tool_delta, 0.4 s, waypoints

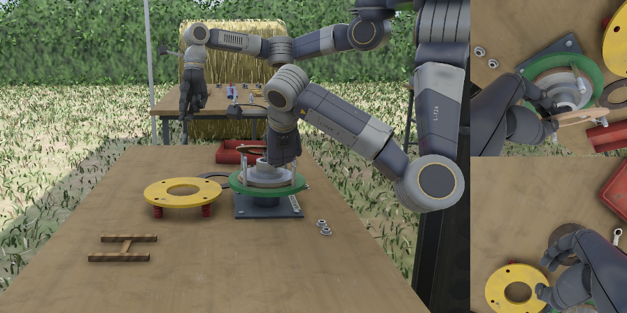R -153 207 1174, -14 61 -78, 7 79 61, 24, tips 15 28 124, 24 67 126, 7 67 125, -10 40 66, -22 39 60. L 81 252 936, -8 25 97, -16 -96 23, 0, tips 15 -40 124, 25 -52 125, 7 -57 124, -10 -43 56, -22 -42 51. Base. Camera 424, 0 28 96, 100 1 0

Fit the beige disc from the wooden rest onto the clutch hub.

R500500500500500500499t500500500m500500500r500500500l500500499 L504466511500500499500t501482492i497508497m499505498r500500500l500500500 B500500500
